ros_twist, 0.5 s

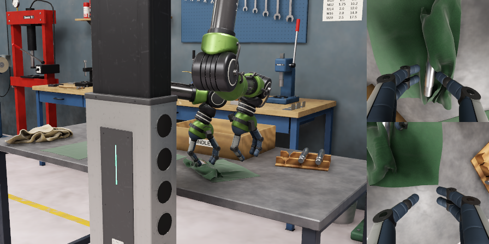R 276 -163 87, 28 0 -96, 89 -36 26, 34, tips 0 -26 145, 12 25 147, -12 25 147. L 288 17 31, 12 -10 -99, -77 62 -16, 31, tips 0 24 146, 12 -24 147, -12 -23 146. Base. Camera -1058 -889 458, 79 59 -17, 60 -80 0

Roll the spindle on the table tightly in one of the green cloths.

right_twist: {linear: {x: 0.000, y: 0.000, z: 0.000}, angular: {x: 0.00, y: 0.00, z: 0.00}}
right_gripper: {position: 0.034}
right_thumb: {thumb_x: 0.000, thumb_y: 0.000, thumb_z: 0.000}
right_index: {index_x: 0.000, index_y: 0.000, index_z: 0.000}
right_middle: {middle_x: 0.000, middle_y: 0.000, middle_z: 0.000}
left_twist: {linear: {x: -0.002, y: 0.001, z: -0.013}, angular: {x: 0.02, y: 0.02, z: 0.00}}
left_gripper: {position: 0.031}
left_thumb: {thumb_x: 0.000, thumb_y: 0.000, thumb_z: 0.000}
left_index: {index_x: 0.000, index_y: 0.000, index_z: 0.000}
left_middle: {middle_x: 0.000, middle_y: 0.000, middle_z: 0.000}
cmd_vel: {linear: {x: 0.000, y: 0.000}, angular: {z: 0.000}}
